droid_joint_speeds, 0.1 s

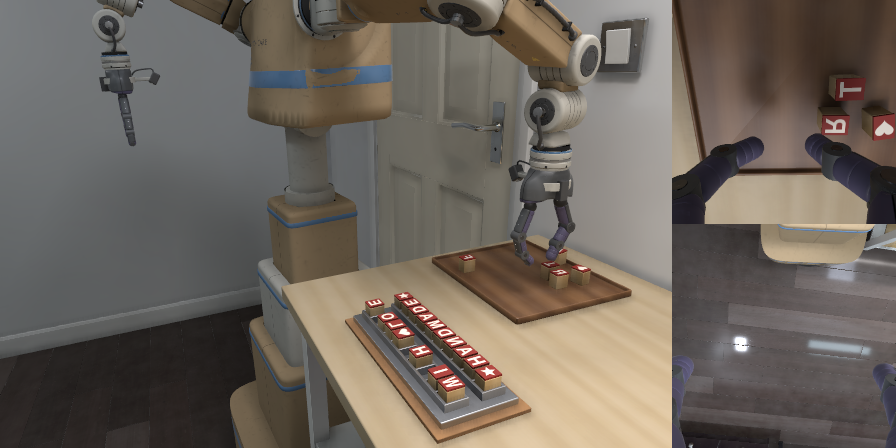R joints 121 9 -122 98 -59 26 88, 387 -129 252, 0 0 -100, 0 100 0, 126, tips 0 -74 146, 0 74 147. L joints 90 93 119 98 61 -4 76, -187 559 74, 0 0 -100, -100 8 0, 29, tips 0 24 146, 0 -22 146. Torso joints 579. Base. Camera 411 1083 395, -38 -86 -33, -91 42 -5

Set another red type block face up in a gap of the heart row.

[0.00, -0.01, -0.01, -0.02, 0.00, 0.01, -0.01, 0.00, 0.000, 0.000, 0.000, 0.000, 0.000, 0.000, 0.16, 0.62, -0.02, -0.38, -0.15, 0.14, -0.29, 0.76, 0.000, 0.000, 0.000, 0.000, 0.000, 0.000, 0.000, 0.000, 0.000, 0.00]
